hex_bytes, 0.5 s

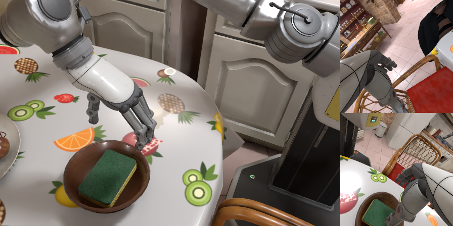R -66 454 421, 0 100 0, 92 0 -40, 89, tips 10 -2 134, 25 104 135, 6 104 136, -11 104 131. L 262 304 65, 0 100 0, 39 0 92, 104, tips 9 10 133, 25 -112 135, 6 -113 135, -11 -113 131. Camera 633, 4 70 71, 100 -6 0

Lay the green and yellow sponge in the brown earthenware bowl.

done
